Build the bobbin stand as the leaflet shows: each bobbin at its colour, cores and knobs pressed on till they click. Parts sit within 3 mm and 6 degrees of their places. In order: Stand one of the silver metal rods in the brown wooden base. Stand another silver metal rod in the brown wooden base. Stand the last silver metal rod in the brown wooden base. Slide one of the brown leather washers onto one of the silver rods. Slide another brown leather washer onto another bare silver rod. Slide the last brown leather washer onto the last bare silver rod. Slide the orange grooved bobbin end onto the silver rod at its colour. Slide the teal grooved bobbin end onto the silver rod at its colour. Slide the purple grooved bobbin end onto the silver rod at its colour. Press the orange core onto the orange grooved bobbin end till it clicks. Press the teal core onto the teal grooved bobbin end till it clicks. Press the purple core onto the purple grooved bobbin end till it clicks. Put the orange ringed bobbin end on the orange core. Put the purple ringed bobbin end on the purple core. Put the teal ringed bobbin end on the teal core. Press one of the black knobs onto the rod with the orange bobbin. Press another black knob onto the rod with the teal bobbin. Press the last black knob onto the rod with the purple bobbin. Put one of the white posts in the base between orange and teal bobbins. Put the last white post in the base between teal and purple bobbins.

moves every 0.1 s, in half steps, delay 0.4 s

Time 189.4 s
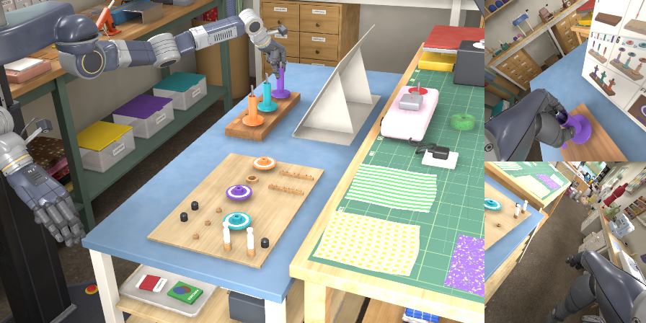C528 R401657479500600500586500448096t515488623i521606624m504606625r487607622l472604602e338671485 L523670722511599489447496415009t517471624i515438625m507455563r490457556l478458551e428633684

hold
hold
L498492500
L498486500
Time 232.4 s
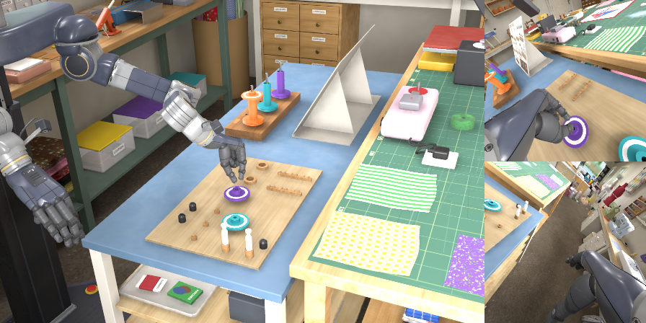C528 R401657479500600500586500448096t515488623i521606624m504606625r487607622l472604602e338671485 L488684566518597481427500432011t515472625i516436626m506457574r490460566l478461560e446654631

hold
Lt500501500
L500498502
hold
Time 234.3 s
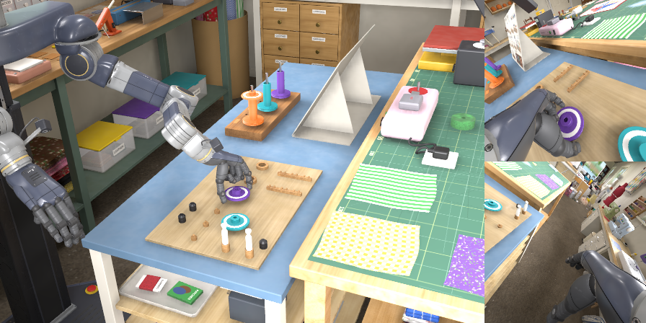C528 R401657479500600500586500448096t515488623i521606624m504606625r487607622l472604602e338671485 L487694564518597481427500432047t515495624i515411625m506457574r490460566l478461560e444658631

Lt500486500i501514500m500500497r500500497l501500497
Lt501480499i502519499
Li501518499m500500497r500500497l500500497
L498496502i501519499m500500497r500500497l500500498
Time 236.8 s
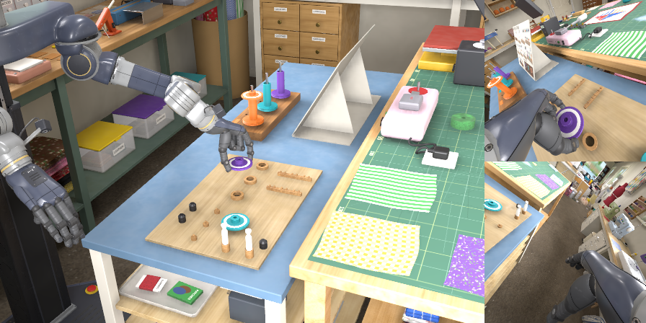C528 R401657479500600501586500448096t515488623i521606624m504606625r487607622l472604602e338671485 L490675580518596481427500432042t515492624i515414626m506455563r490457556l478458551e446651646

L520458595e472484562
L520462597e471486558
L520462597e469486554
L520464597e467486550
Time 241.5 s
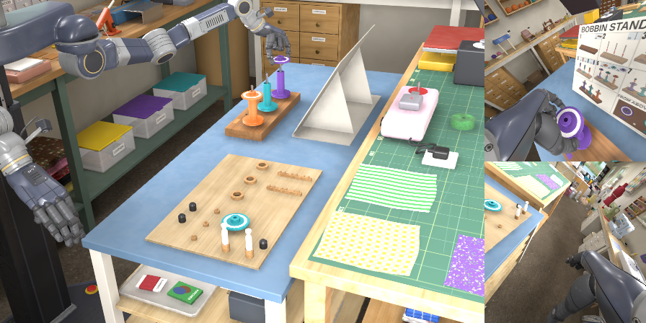C528 R401657479500600500586500448096t515488623i521606624m504606625r487607622l472604602e338671485 L524658722518597482427501432042t515492624i515414626m506455563r490457556l478458551e424632687

hold
hold
hold
hold
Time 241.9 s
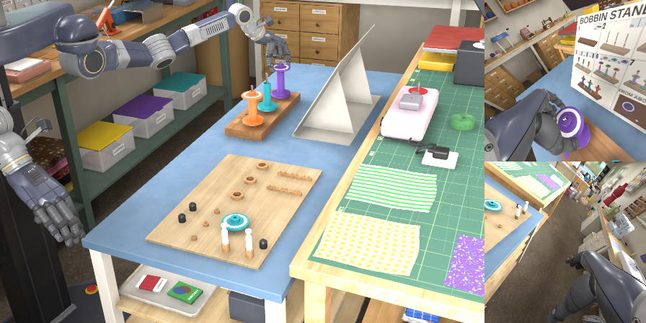C528 R401657479500600500586500448096t515488623i521606624m504606625r487607622l472604602e338671485 L524664722518597481427501432042t515492624i515414626m506455563r490457556l478458551e423635687

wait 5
L496498500
L496500500
L496504500t500481498i502519498
L496508500
L496506500
hold
hold
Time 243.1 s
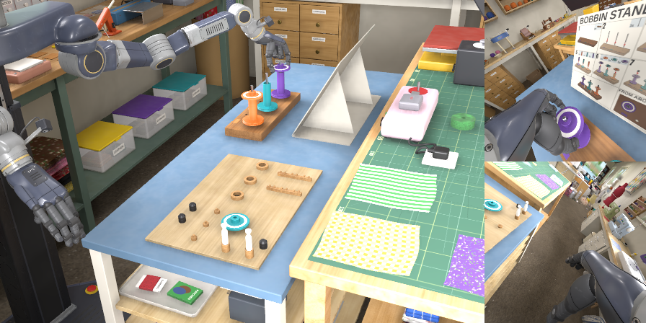C528 R401657479500600500586500448096t515488623i521606624m504606625r487607622l472604602e338671485 L523665722518597481427501432042t515492624i515414625m506455563r490457556l478458551e423635687

L498502498
L498504498498500500500t501486499i501514499
L498504498t500495500i500505500
Lt500501500i500499500
Lt500502500i500498500
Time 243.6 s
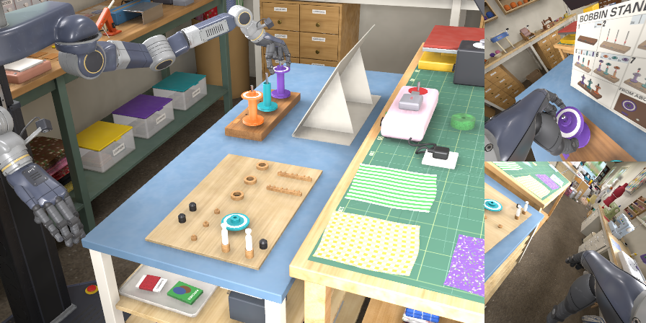C528 R401657479500600500586500448096t515488623i521606624m504606625r487607622l472604602e338671485 L523665722518597482427501432042t514492624i515415625m506455563r490457556l478458551e423636687

Lt500503500i500497500
Lt500504500i500496500
Lt501507500i500493500m500501505r500502504l500502504
Li500495500m500502507l500501503
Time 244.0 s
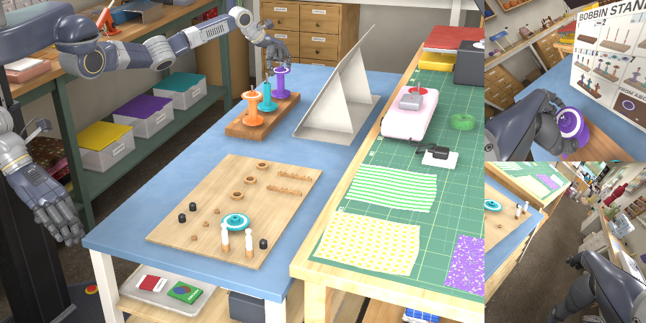C528 R401657479500600500586500448096t515488623i521606624m504606625r487607622l472604602e338671485 L524666722518596481427500432046t514494624i515412625m506455563r490457556l478458551e423636687

Lm500502507r500502507l501502506
Lm500500506r500500504l500500503
Lm500500504r500500504l500500503
Lm500500503l500500502
L498492500r500501503
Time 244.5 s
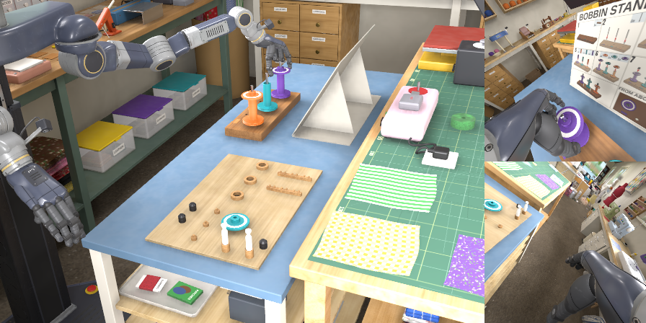C528 R401657479500600500586500448096t515488623i521606624m504606625r487607622l472604602e338671485 L524666722518596481427500432055t515501624i515406625m506457569r490459560l478460555e423636687

L496472500
L496450494l500500501
L492432471e493476510
L487428447
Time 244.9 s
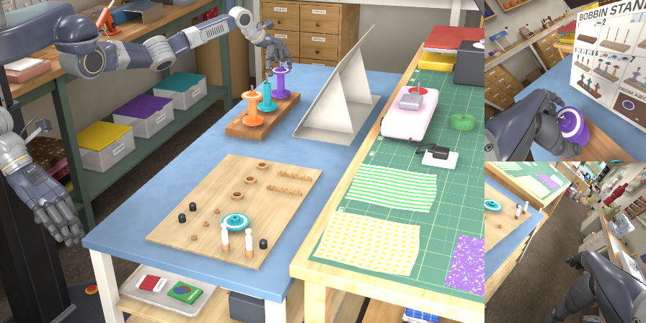C528 R401657479500600500586500448096t515488623i521606624m504606625r487607622l472604602e338671485 L524666722518596481427500431055t515501624i515406625m506457574r490459564l478460558e423636687

L481450421l501501501
L478476401
L476492394
L476496392e492520500
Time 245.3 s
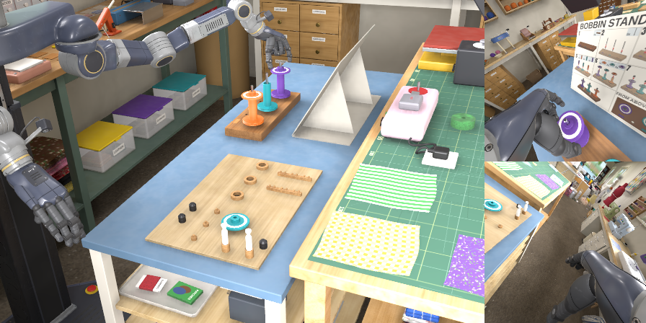C528 R401657479500600500586500448096t515488623i521606624m504606625r487607622l472604602e338671485 L522654716518596481427500431055t515501624i515406625m506457574r490460566l478460559e422632689

L476498392e498512498
L476496392
L476496392
L476498392
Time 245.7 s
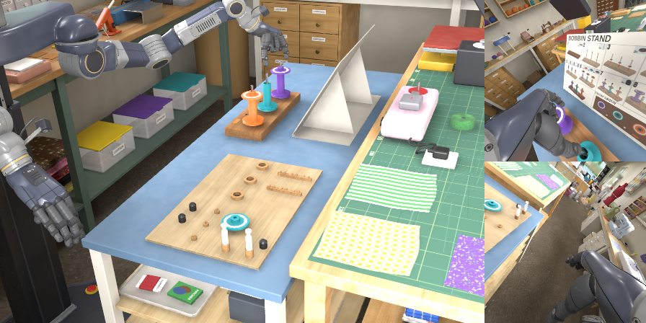C528 R401657479500600500586500448096t515488623i521606624m504606625r487607622l472604602e338671485 L519650697519596481427501431055t515501624i515406625m506457574r490460566l479461560e419637689

L476500390e523502483
L476500390
L476502394
L476506394
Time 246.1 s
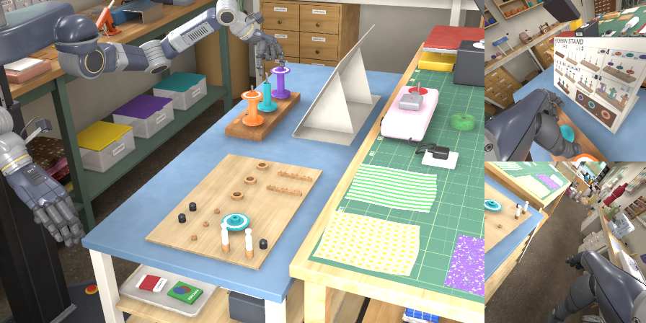C528 R401657479500600500586500448096t515488623i521606624m504606625r487607622l472604602e338671485 L514650674519596481427501431055t515501624i515406625m506457574r490460566l479461560e421641687

L476508392e540500464
L476510392e540498462
L476510396e543498454
L476514396e543500448
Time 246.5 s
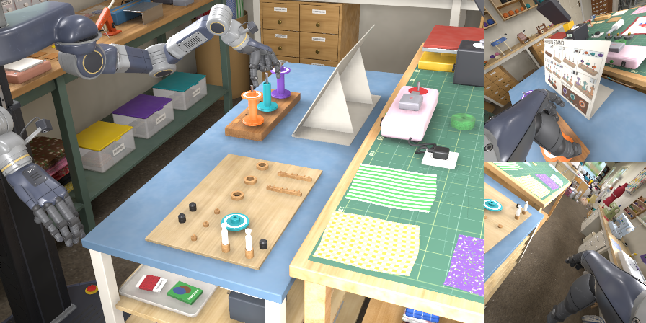C528 R401657479500600500586500448096t515488623i521606624m504606625r487607622l472604602e338671485 L509651647519596481427501431055t515501624i515406625m506457574r490460566l479461560e427642682

L478516395e543502442
L478520395e544502436
L476522396e540502434
L476522398e536504430
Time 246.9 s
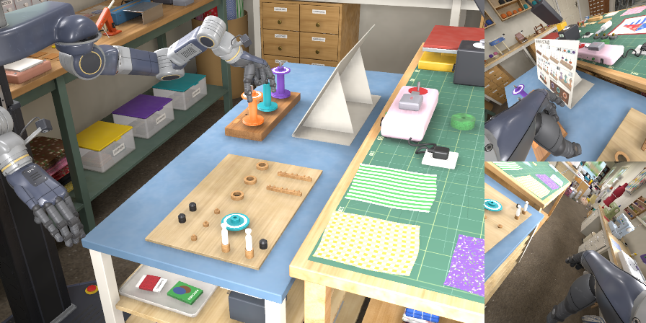C528 R401657479500600500586500448096t515488623i521606624m504606625r487607622l472604602e338671485 L504654624519596481427500431055t515501624i515406625m506457574r490460566l479461560e436642672

L478524399e533504424
L478528399e529504420
L478530401e523506419
L478532401e517508417
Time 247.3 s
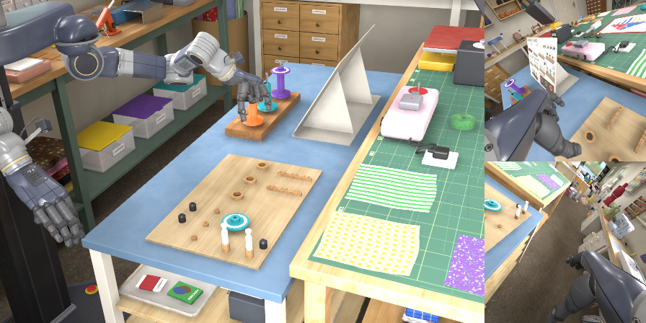C528 R401657479500600500586500448096t515488623i521606624m504606625r487607622l472604602e338671485 L500658604518596481427500431055t515501624i515406625m506457574r490460566l479461560e444643658

L478532401e513506415
L478532401e507506414
L478534401e503502414
L478534401e497500412
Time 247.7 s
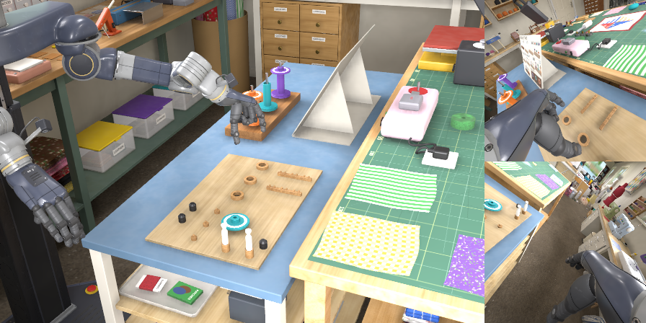C528 R401657479500600500586500448096t515488623i521606624m504606625r487607622l472604602e338671485 L495665579518596481427500431055t515501624i515406625m506457574r490460566l479461560e450644641

L478532403e493496411
L478532403
L479532407
L481534415
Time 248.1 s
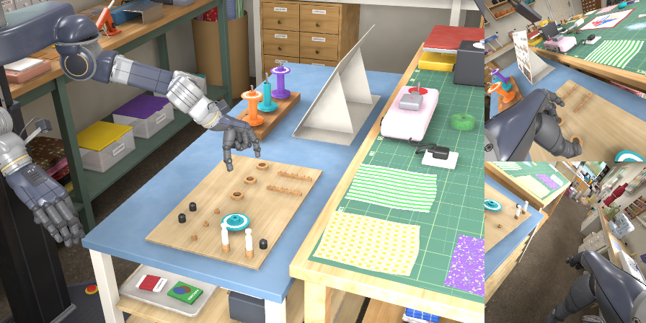C528 R401657479500600500586500448096t515488623i521606624m504606625r487607622l472604602e338671485 L491672559518597481427500431055t515501624i515406625m506457574r490460566l479461560e450645622

L487538445
L493538476
L498524496
hold
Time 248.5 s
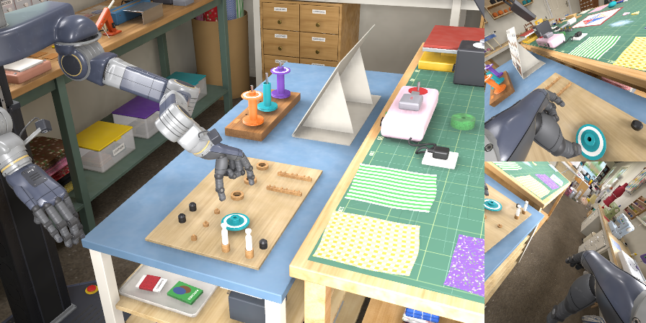C528 R401657479500600500586500448096t515488623i521606624m504606625r487607622l472604602e338671485 L487681536518597481427500431055t515501624i515406625m506457574r490460566l479461560e446644603

hold
L498498502
hold
hold
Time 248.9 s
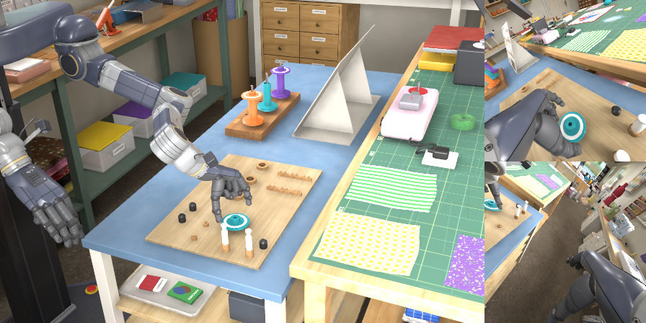C528 R401657479500600500586500448096t515488623i521606624m504606625r487607622l472604602e338671485 L486686532518596481427500431055t515501624i515406625m506457574r490460566l479461560e444646600

L500498504
L500500506
hold
hold
hold
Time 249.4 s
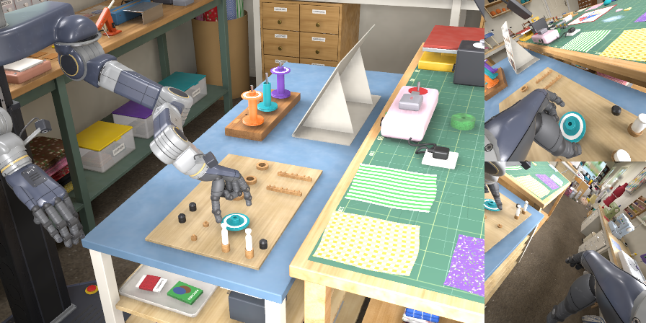C528 R401657479500600501586500448096t515488623i521606624m504606625r487607622l472604602e338671485 L486686532518596481427500432055t515501624i515406625m506457574r490460566l479461560e444646600

L500516502
L500532502
L498536502e496508498
L498530502
L500516502
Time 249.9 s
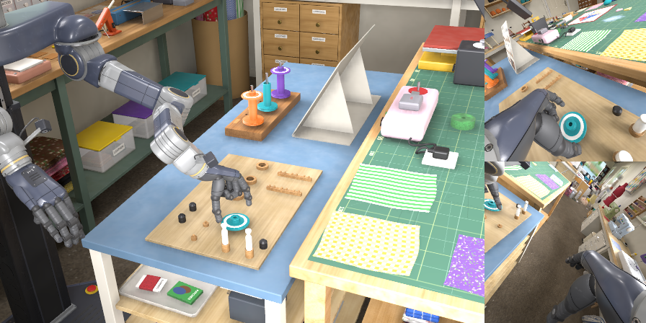C528 R401657479500600501586500448096t515488623i521606624m504606625r487607622l472604602e338671485 L486688533518596481427500431055t515501624i515406625m506457574r490460566l479461560e444647601

hold
hold
Lt500495500i500504500
Lt500494500i500505500
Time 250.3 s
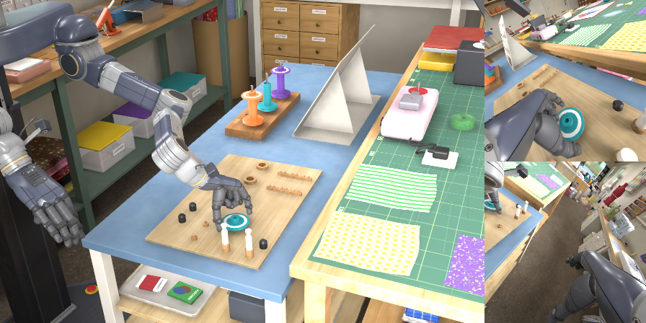C528 R401657479500600500586500448096t515488623i521606624m504606625r487607622l472604602e338671485 L486694533518596481427500431055t515501624i515406625m506457574r490460566l479461560e443649601

Lt500494500i500505500
Lt500494500i500505500
Lt500495500i500505500
Lt500495500i500505500
hold
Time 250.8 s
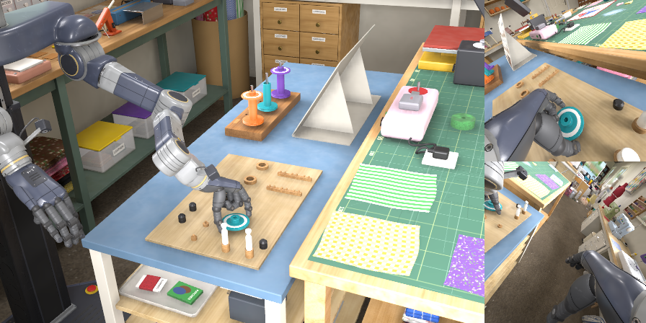C528 R401657479500600501586500448096t515488623i521606624m504606625r487607622l472604602e338671485 L486694533518596481427500431047t515496624i515410625m506457574r490460566l479461560e443649601

Lt500489500i500510500m500500498r500499498l500500498
Lt501483499i501517499m500500497r500500497
Lt501482499i501518499m500500497r500500497l501500497
Lt501481499i501519499m500500497r500500497
Lm500500497r500500497l501499497
Lm500500497r500500497
L498488502t501481498m500500497r500500497l500500498
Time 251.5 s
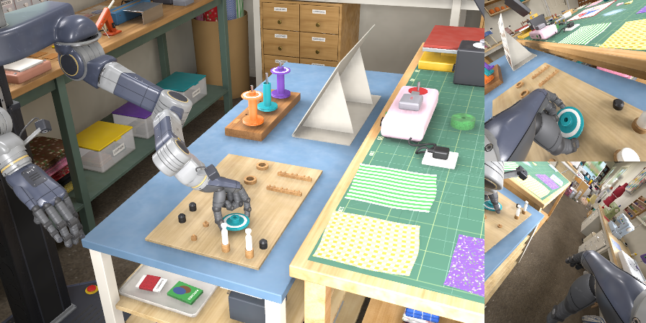C528 R401657479500600501586500448096t515488623i521606624m504606625r487607622l472604602e338671485 L486694533518596481427500432041t515492624i515414625m506457571r490460564l479461558e443649601

L498476502m500500497r500500497l500500498
L500464504
L500458504m500500497r500499498l500499498
L500460502
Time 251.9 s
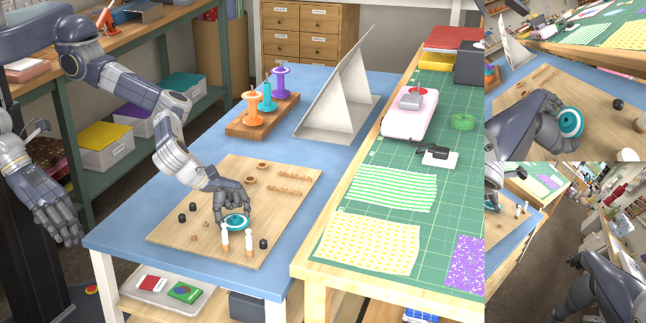C528 R401657479500600501586500448096t515488623i521606624m504606625r487607622l472604602e338671485 L486693533518596481427500432041t515491625i514414625m506457567r490460560l479460555e443649601

L498466502
L498480502i502519498m500499499r499499499l500499499
hold
L500498502
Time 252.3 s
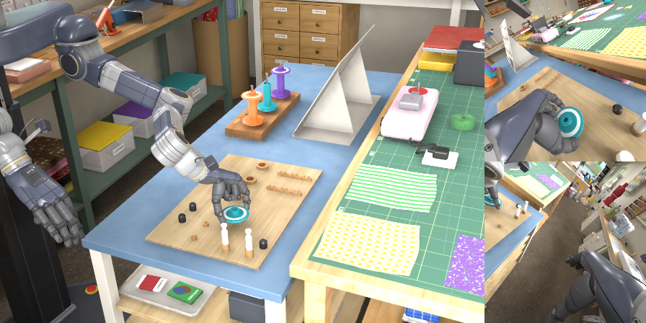C528 R401657479500600501586500448096t515488623i521606624m504606625r487607622l472604602e338671485 L486686533518596481427500432041t515491624i514414625m506457564r491459558l479460552e445646601

Lm500499500r500499499l500499499
L500496506
L501486522
L506476542
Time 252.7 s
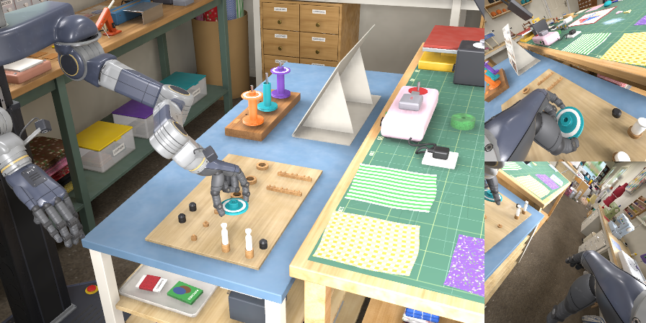C528 R401657479500600501586500448096t515488623i521606624m504606625r487607622l472604602e338671485 L486683533518596481427500431042t515492624i515414625m506456563r490458557l478459551e445645600

L510466567e521496557
L513462587e524494576
L512458597
L512458599
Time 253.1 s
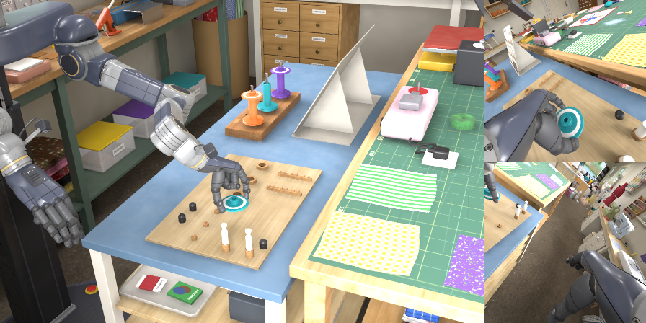C528 R401657479500600501586500448096t515488623i521606624m504606625r487607622l472604602e338671485 L487680537518596481427500432042t515492624i515414625m506455563r490458556l478458551e447645604

L514458599
L514458599e503492580
L514458599e499488580
L514460599e495486578
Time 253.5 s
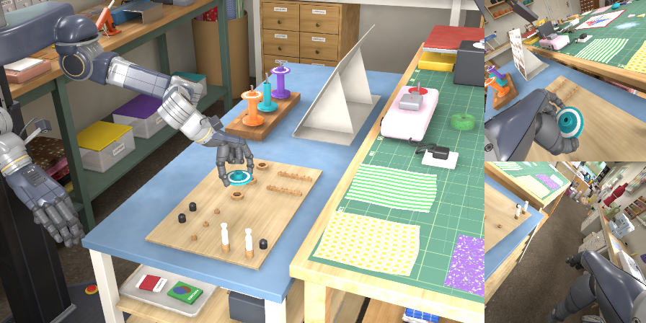C528 R401657479500600501586500448096t515488623i521606624m504606625r487607622l472604602e338671485 L490672557518596480427500432042t515492624i515414625m506455563r490458556l478458551e450645622

L512462599e489488580
L514462599e487470589
L514464599e483456593
L514468601e473470587
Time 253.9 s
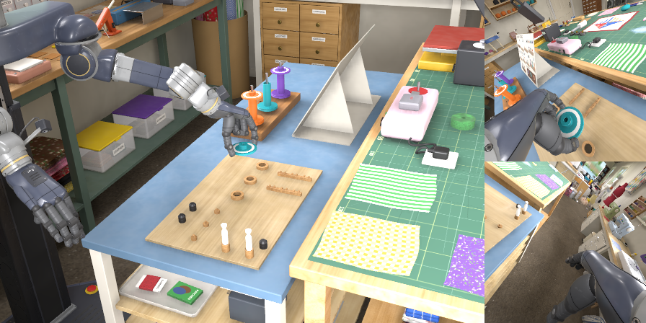C528 R401657479500600500586500448096t515488623i521606624m504606625r487607622l472604602e338671485 L493663578518596480427500432042t515492624i515414625m506455563r490458556l478458551e450643641

L514470603e465488576
L514472603e460496572
L514476603e456498566
L514478603e454500559
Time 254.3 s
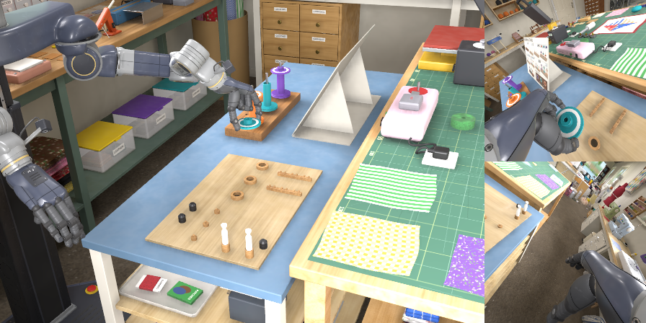C528 R401657479500600500586500448096t515488623i521606624m504606625r487607622l472604602e338671485 L497655603518596481427500432042t515492624i515414625m506455563r490458556l478458551e445637660

L512484603e453500555
L514486605e451502551
L514488605e451506543
L514490605e454504537
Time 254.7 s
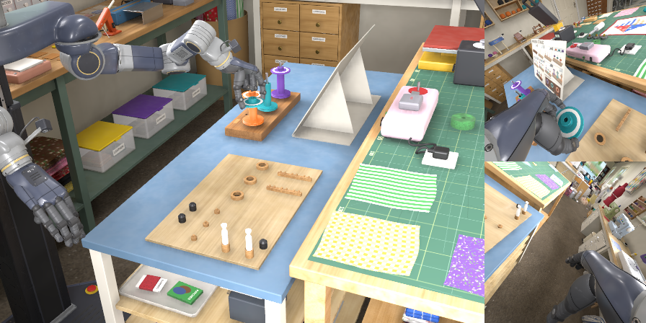C528 R401657479500600500586500448096t515488623i521606624m504606625r487607622l472604602e338671485 L500650623518596481427500432042t515492624i515414625m506455563r490458556l478458551e436636675

L514494605e454502535
L514498605e456506529
L514498605e463502524
L514498605
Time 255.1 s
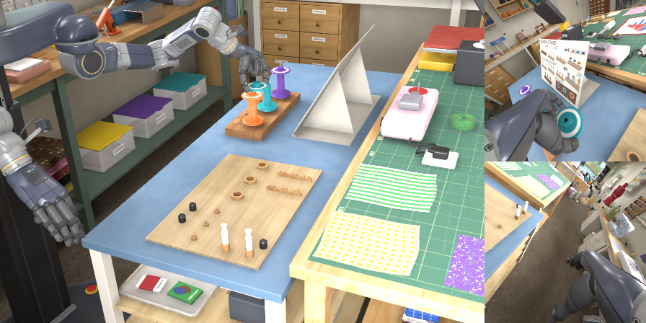C528 R401657479500600500586500448096t515488623i521606624m504606625r487607622l472604602e338671485 L504648649518596480427500432042t515492624i515414625m506455563r490458556l478458551e425637685

L514498605
L512500603
L512502601e483492511
L511504593e487490509
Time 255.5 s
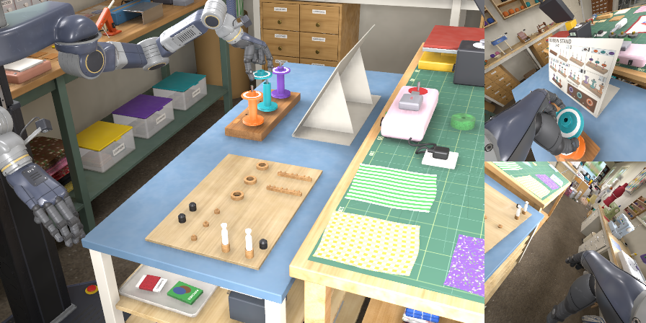C528 R401657479500600500586500448096t515488623i521606624m504606625r487607622l472604602e338671485 L507648669518596480427500432042t515492624i515414625m506455563r490458556l478458551e416637691

L506516560e492502504
L502528528
L500522508
hold
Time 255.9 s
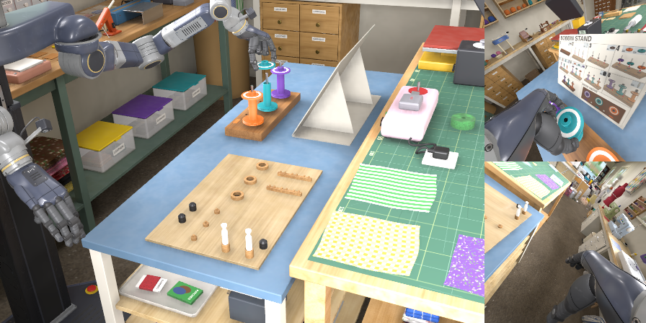C528 R401657479500600500586500448096t515488623i521606624m504606625r487607622l472604602e338671485 L510649691518596480427499432042t515492624i515414625m506455563r490458556l478458551e412636693

hold
hold
hold
hold
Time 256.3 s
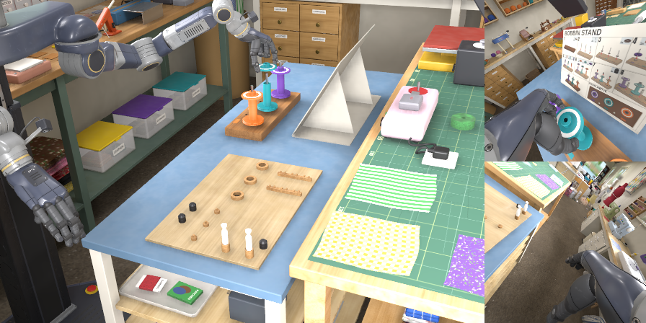C528 R401657479500600500586500448096t515488623i521606624m504606625r487607622l472604602e338671485 L511653695518596481427500432042t515492624i515414625m506455563r490458556l478458551e411639693

hold
L496496496
hold
hold
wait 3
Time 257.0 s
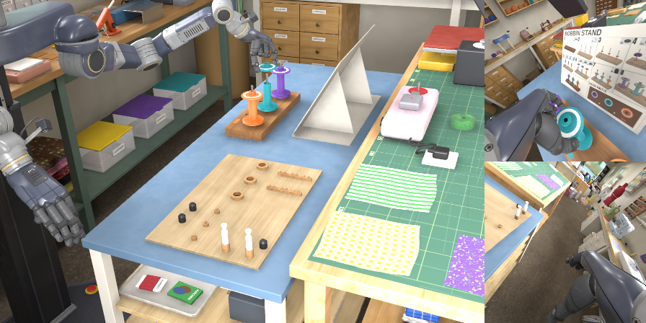C528 R401657479500600500586500448096t515488623i521606624m504606625r487607622l472604602e338671485 L511653695518596481427500431042t515492624i515414625m506455563r490458556l478458551e411639693

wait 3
L498506498
L498514498
L498522498
L498530500
L496536500
L496536500
L498522500
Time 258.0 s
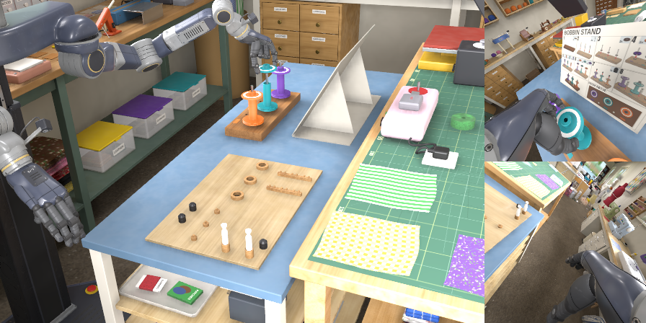C528 R401657479500600500586500448096t515488623i521606624m504606625r487607622l472604602e338671485 L511655694518596481427500432042t515492624i515414625m506455563r490458556l478458551e411641693

L498508500
hold
L496496498
hold
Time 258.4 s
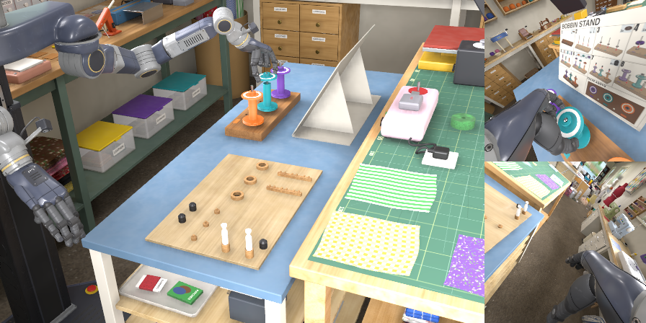C528 R401657479500600500586500448096t515488623i521606624m504606625r487607622l472604602e338671485 L511663694518596481427500432042t515492624i515414625m506455563r490458556l478458551e409645692

hold
hold
hold
hold
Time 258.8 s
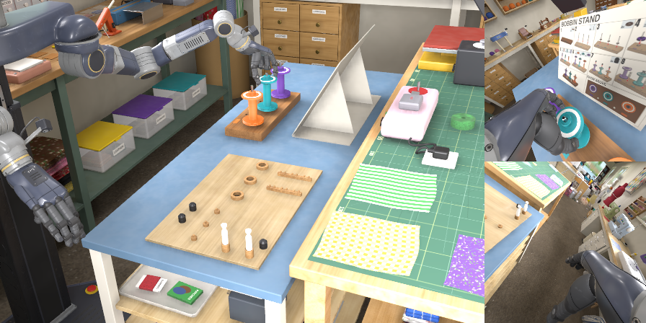C528 R401657479500600500586500448096t515488623i521606624m504606625r487607622l472604602e338671485 L511663694518596481427500432042t515492624i515414625m506455563r490458556l478458551e409645692

L498498502
L498500502e496494504
L498506500
L496508500
L496506500
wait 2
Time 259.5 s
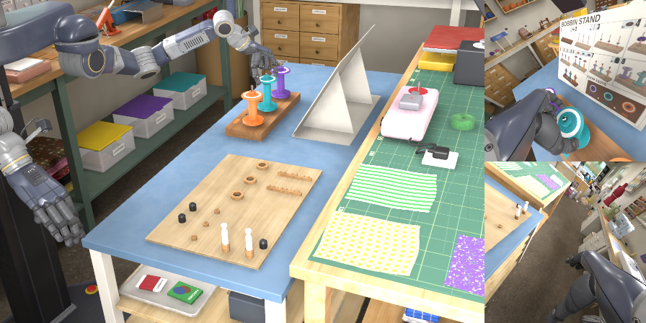C528 R401657479500600500586500448096t515488623i521606624m504606625r487607622l472604602e338671485 L511664695518596481427500432042t515492624i515414625m506455563r490458556l478458551e409645692

L498498500
L498492498
L498492498
hold
